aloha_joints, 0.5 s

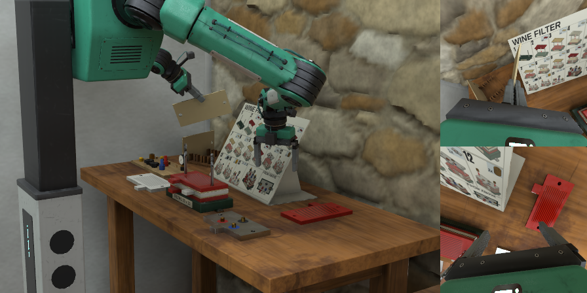R joints 57 30 -88 94 -124 71 38, 555 -99 967, 11 7 -99, 50 -87 0, 110. L joints 43 77 -72 117 23 -35 35, 575 394 1110, 74 -12 -66, -44 -83 -34, 3. Torso joints 897. Base. Camera -639 -1700 1457, 51 83 -21, 85 -53 0
[0.752, 1.345, -1.251, 2.041, 0.404, -0.618, 0.605, 0.03, 0.998, 0.531, -1.541, 1.638, -2.168, 1.244, 0.658, 1.00, 0.897, 0.000, 0.000, 0.000]

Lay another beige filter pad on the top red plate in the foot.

[0.459, 1.273, -1.245, 2.219, -0.420, -0.661, 0.699, 0.00, 0.917, 0.547, -1.483, 1.349, -2.207, 1.092, 0.851, 1.00, 0.897, 0.000, 0.000, 0.000]
